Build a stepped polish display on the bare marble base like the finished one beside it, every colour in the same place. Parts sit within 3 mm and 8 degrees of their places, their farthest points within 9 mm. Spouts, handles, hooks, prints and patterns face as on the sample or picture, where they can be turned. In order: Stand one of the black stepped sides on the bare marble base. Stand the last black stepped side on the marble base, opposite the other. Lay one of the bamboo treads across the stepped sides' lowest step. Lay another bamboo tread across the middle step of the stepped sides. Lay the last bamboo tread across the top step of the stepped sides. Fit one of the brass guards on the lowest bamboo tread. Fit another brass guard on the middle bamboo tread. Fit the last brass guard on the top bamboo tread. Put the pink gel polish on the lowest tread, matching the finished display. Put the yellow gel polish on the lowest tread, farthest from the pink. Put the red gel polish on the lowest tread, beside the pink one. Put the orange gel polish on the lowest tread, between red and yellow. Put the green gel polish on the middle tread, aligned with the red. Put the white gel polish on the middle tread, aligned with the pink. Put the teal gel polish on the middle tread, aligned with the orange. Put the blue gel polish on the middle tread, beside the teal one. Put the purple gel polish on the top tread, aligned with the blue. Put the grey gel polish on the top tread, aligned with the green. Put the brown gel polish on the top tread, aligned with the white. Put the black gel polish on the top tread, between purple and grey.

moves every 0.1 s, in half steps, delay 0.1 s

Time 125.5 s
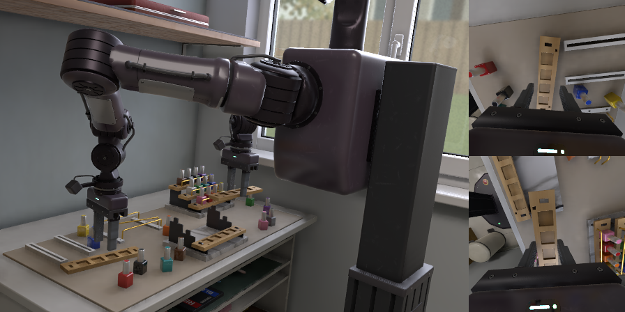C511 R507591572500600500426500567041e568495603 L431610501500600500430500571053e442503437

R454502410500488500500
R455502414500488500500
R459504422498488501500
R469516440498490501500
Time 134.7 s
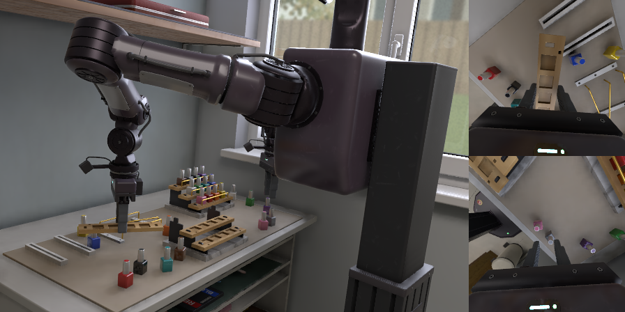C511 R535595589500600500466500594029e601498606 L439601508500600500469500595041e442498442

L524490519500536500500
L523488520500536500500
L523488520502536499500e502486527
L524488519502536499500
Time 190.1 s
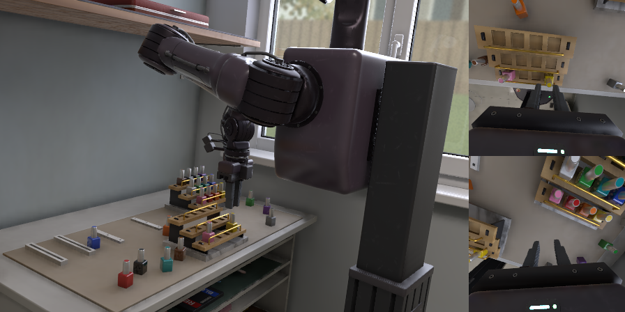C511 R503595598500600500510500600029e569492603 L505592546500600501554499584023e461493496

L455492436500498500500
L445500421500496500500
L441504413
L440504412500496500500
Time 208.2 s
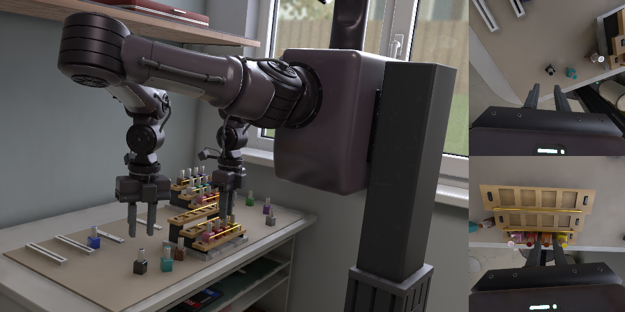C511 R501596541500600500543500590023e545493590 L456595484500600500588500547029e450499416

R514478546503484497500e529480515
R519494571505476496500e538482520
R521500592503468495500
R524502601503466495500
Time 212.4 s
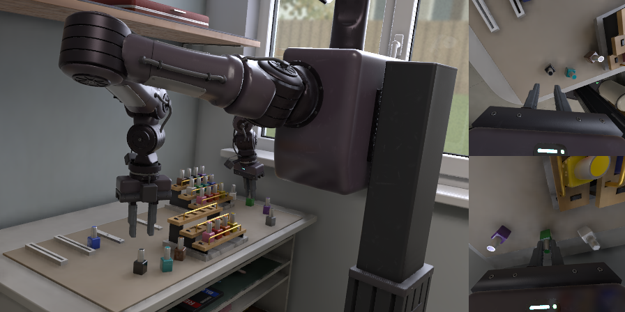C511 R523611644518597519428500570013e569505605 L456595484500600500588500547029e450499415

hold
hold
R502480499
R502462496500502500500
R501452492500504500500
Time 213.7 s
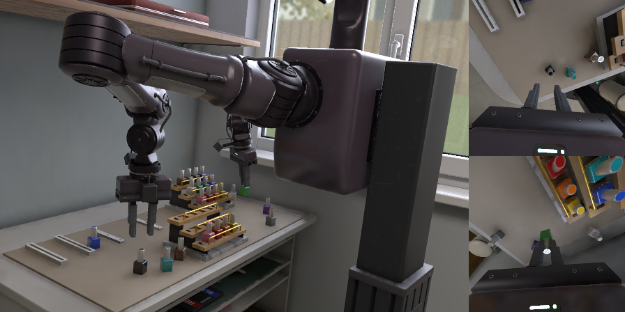C511 R516595622518598511456498590013e570497604 L456595484500600500588500547029e450499416

R476476417497538503500e471476485
R475476416497538503500e470476484
R475476416497536503500e469472479
R475476416498536501500e469478479
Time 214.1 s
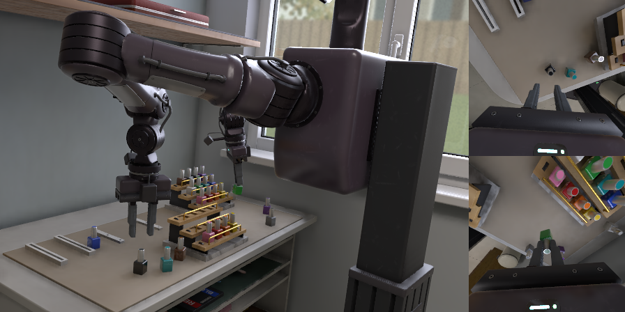C511 R510590603518598504483499598013e565491601 L456595484500600500588500547029e450498416

R475474416498538501500e468478478
R476474417497538500500e470484481
R476476417497536500500e469486479
R476478417497536500500e468488478
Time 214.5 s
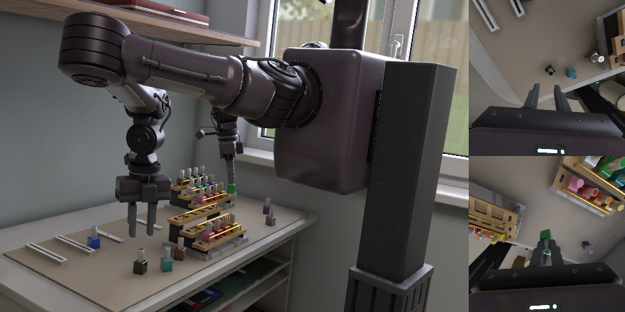C511 R504584585518598498511500599013e559486597 L456595484500600500588500547029e450499416

R475476419497538500500e468492478
R476476417497538497500e465486472
R476474417497536497500e467490473
R474474417497536497500e468488472
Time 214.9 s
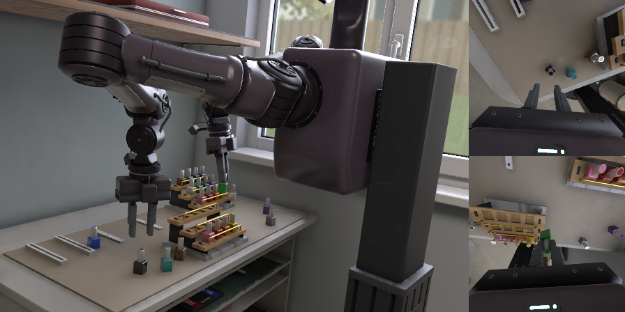C511 R497579566518598492538501592013e552482592 L456595484500600500588500547029e450499416

R476476420497536497500e468488469
R478478422497536497500e469498474
R480486425497534497500
R483504438499528496500
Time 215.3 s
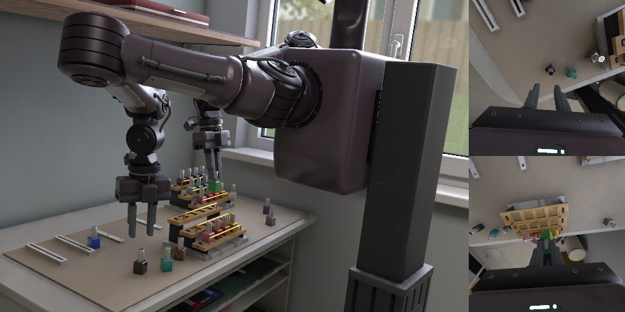C511 R491575548518597485562501579013e546480586 L456595483500600500588500547029e450499416

R486526454499520496500
R492552470499514498500
R497568481499510498500
R501558492
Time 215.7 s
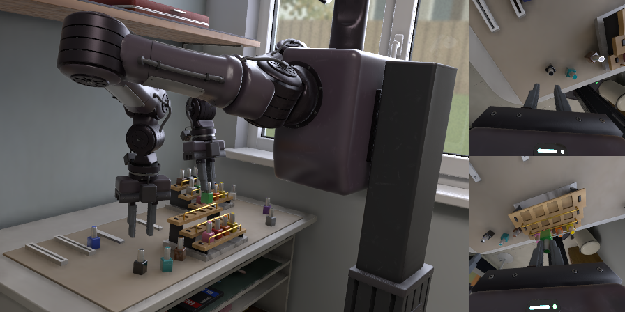C511 R488583539518597482572499569013e540487583 L456595484500600500588500547029e450499416

R502540499
R504522499
R504512499
R503504500
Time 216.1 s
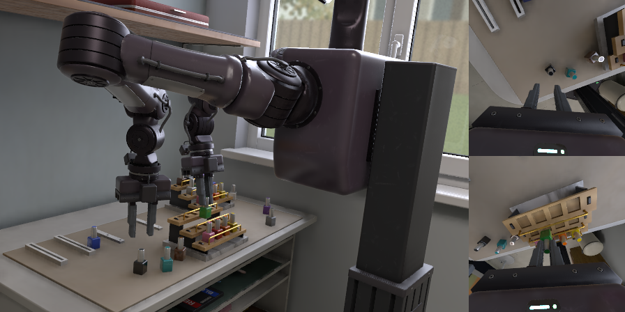C511 R488591538518597481573499568013e537493583 L456595484500600500588500547029e450499416

hold
hold
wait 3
R504498502
hold
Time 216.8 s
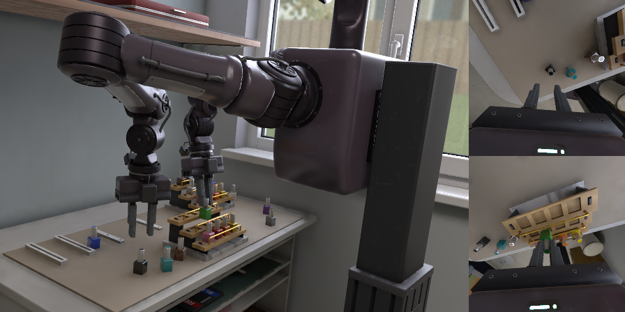C511 R488591538518597481573499568013e537493583 L456595484500600500588500547029e450499416

hold
hold
R503510500498500501500
R503522500
R501524502500502503500
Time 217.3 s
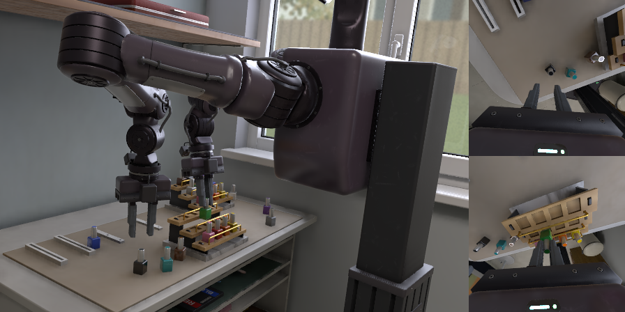C511 R488592538518597481573500568013e537494583 L456595484500600500588500547029e450499416

R500520500
R503518500
R503514500
hold
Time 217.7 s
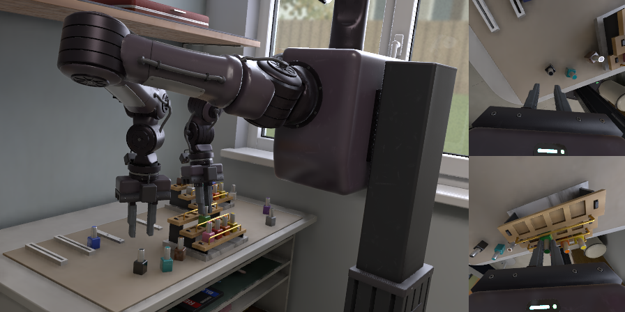C511 R488597538517597481574501568013e536497583 L456595484500600500588500547029e450499416

hold
R503502500500500500510
hold
hold
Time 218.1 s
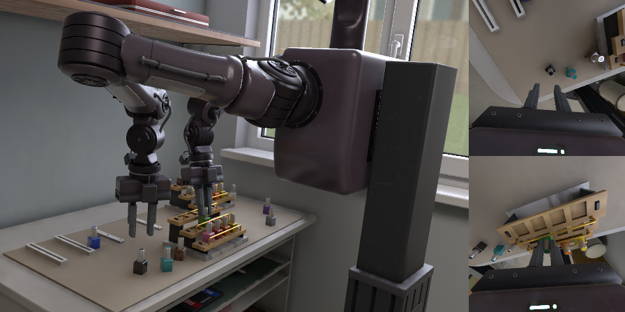C511 R488598538517597481574500568013e536497583 L456595484500600500588500547029e450499416

hold
hold
hold
R504498499
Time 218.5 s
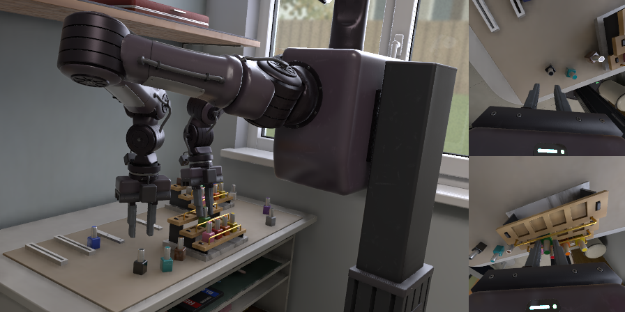C511 R487598538517597481574500568023e536498583 L456595484500600500588500547029e450499416

hold
hold
hold
R503482500
R503462500
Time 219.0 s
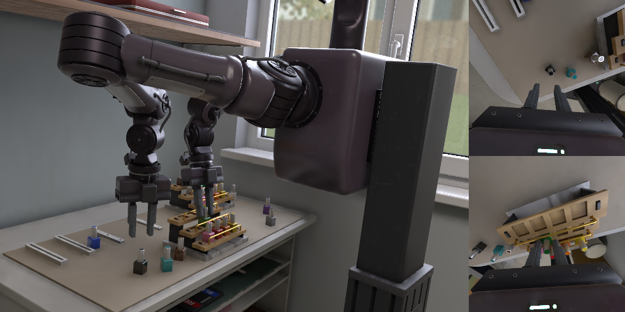C511 R488598538517597481574501568023e536498583 L456595484500600500588500547029e450499416

R504446505
R505440509e513460500
R507454523503504500500
R510476542508508501506
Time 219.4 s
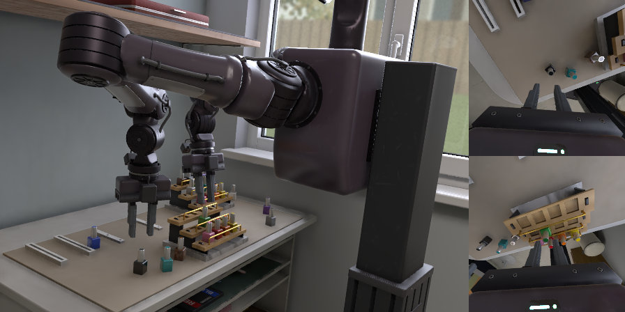C511 R488588539517597481574501568023e539491584 L456595484500600500588500547029e450499416

R514494565513512500500
R516504586516514500500
R518506598518516503500
R519506602518518503500
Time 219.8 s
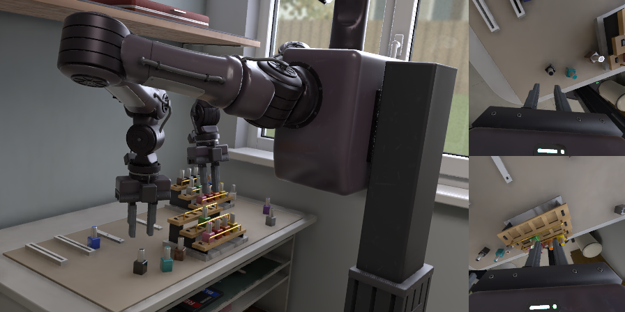C511 R490585553515598488579495561023e544488587 L456595484500600500588500547029e450499416

R521506604518518503500
R519506602520518504500
R519506602520518504500e525492513
R519506602520518504500
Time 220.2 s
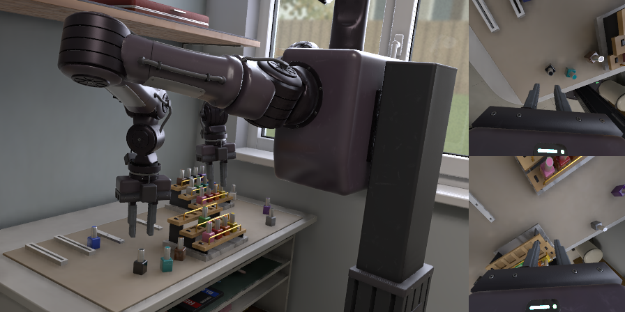C511 R494587576512599500587489548029e551487593 L456595484500600500588500547029e450499416

R518504603520518504500
R519506602518518506500
R521506604519518507500
R521506604519518507500
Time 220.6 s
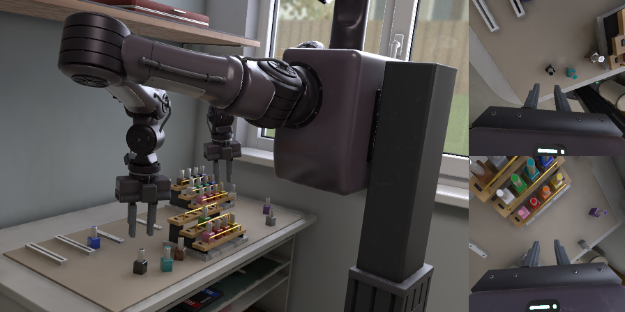C511 R498589599510599513593487534029e557486596 L456595484500600500588500547029e450499415

R519504602518518508500
R519504602518518508500
R519504602519518510500e519522516
R519506602519518510500e521534519
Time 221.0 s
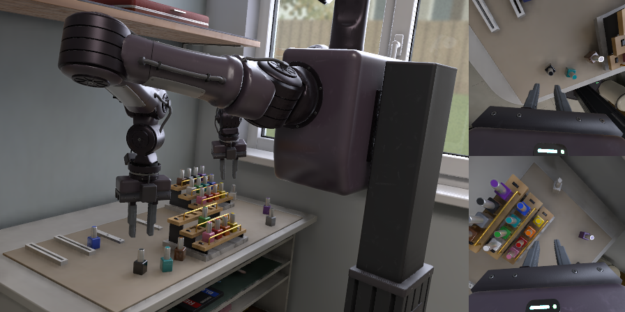C511 R502590622507597525598488518029e563488599 L456595484500600500588500547029e450499415

R518504603518518511500e524548522
R518504601518516511500e521546519
R520504594516514510500e515542514
R515506582515514508500e508534506
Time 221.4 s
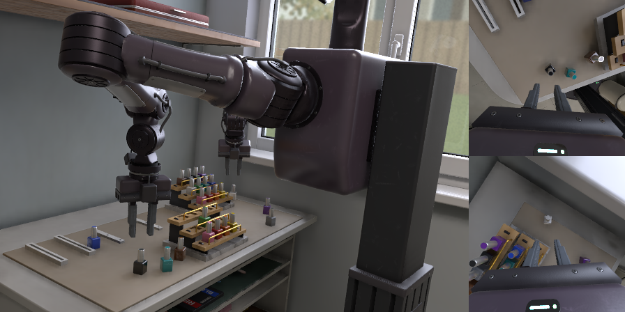C511 R505591645504593537600495504029e569496604 L456595484500600500588500547029e450499415

R512518561512510508500
R507528539508506506500
R504534520
R501530507e492532499
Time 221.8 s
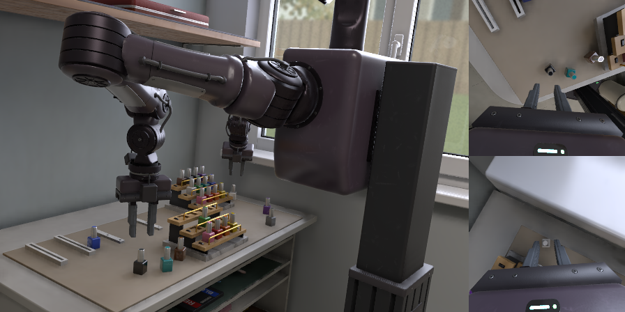C511 R508596659502590545600500495029e570503605 L456595484500600500588500547029e450499415

R502520499501500502500e497530503
R503510497e493514501
hold
R502500499
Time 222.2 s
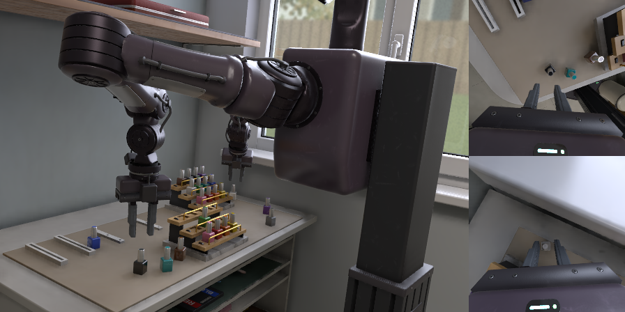C511 R508601660502589545600500495029e570507605 L456595484500600500588500547029e450499415

hold
hold
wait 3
R500496497
hold
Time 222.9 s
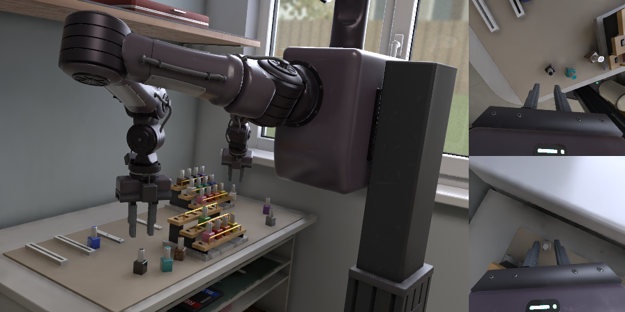C511 R508601660502589545600501495029e570507605 L456595484500600500588500547029e450498416

hold
hold
R499512498
R497528500502500499500
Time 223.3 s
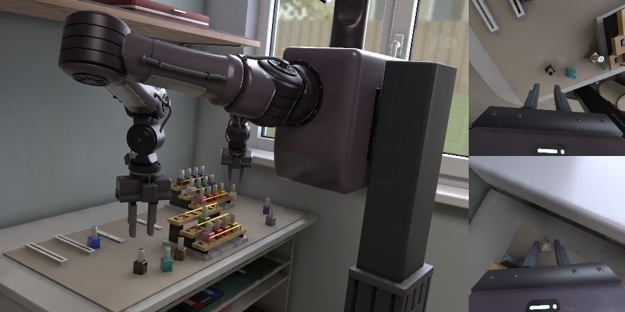C511 R508601660502589545600501495029e570507605 L456595484500600500588500547029e450498416

R499536498
R500536500500500500480
R502526499
R503512497
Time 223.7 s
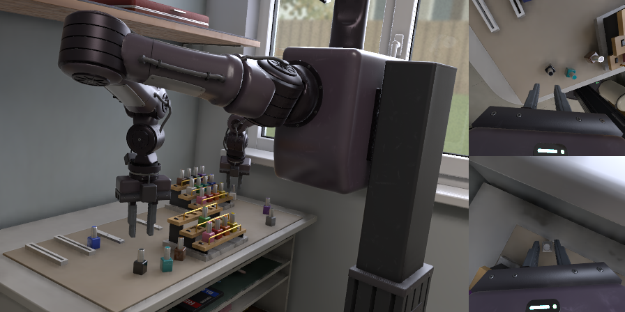C511 R507609660503589545600500495029e567511604 L456595484500600500588500547029e450498416

R503504497
hold
hold
hold
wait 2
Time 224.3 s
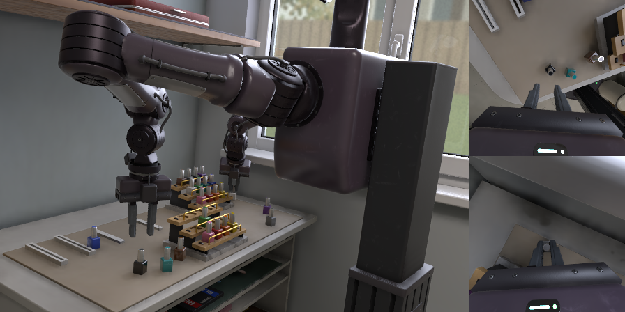C511 R507610660502589546600500495013e566512604 L456595484500600500588500547029e450498416

R503482500
R503458500
R502428499
R502408496
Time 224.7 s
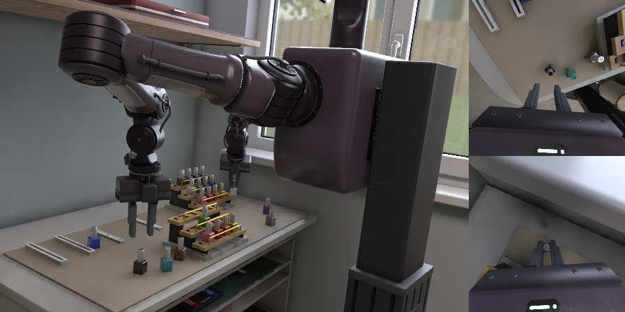C511 R507604661502589545600500495013e568510605 L456595484500600500588500547029e450498416

R502404487500498500500
R499416474499494498500
R495438457497490497500
R489460438496486498500e507470496
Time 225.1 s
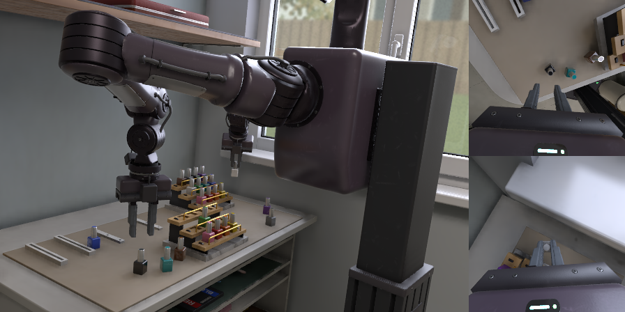C511 R506585657501589545600500498013e573501605 L456595484500600500588500547029e450498416

R485480418496480498500
R483490401494476500500
R482496394494474500500
R482496394496474498500
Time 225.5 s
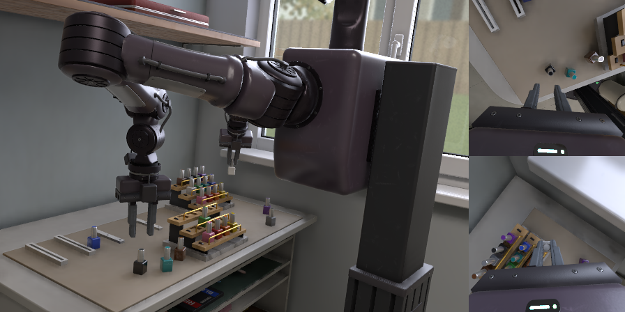C511 R502581638495591542599499515013e576496605 L456595484500600500588500547029e450499415

R480496394496474498500e485490495
R478496392496474501500e477472488
R481496392497474500500e474476488
R482494394497474500500e472486489
